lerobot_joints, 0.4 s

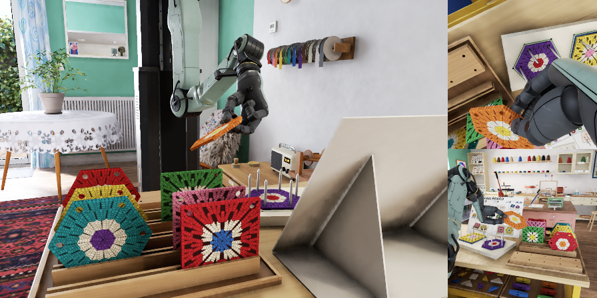R joints -13 -5 131 -27 -94 -101, 501 -63 210, 50 -81 -33, 26 49 -83, 1, tips 19 45 148, 31 65 150, 8 65 150, -13 51 67. Torso joints 701. Camera 1164 -453 304, -85 48 -20, 49 87 2
{"j1.pos": -12.9, "j2.pos": -5.2, "j3.pos": 131.0, "j4.pos": -27.5, "j5.pos": -94.2, "j6.pos": -101.0, "grip.pos": 1, "thumb_x.pos": 19.5, "thumb_y.pos": 44.9, "thumb_z.pos": 148.1, "index_x.pos": 30.8, "index_y.pos": 65.0, "index_z.pos": 149.8, "middle_x.pos": 7.9, "middle_y.pos": 65.4, "middle_z.pos": 149.7, "ring_x.pos": -13.4, "ring_y.pos": 51.0, "ring_z.pos": 67.1, "t1.pos": 700.8}

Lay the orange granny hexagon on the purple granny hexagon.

{"j1.pos": -28.6, "j2.pos": -11.7, "j3.pos": 119.3, "j4.pos": -40.3, "j5.pos": -78.4, "j6.pos": -114.5, "grip.pos": 0, "thumb_x.pos": 20.7, "thumb_y.pos": 55.9, "thumb_z.pos": 144.6, "index_x.pos": 29.5, "index_y.pos": 59.1, "index_z.pos": 147.7, "middle_x.pos": 7.5, "middle_y.pos": 59.7, "middle_z.pos": 147.2, "ring_x.pos": -13.3, "ring_y.pos": 51.0, "ring_z.pos": 67.0, "t1.pos": 700.8}
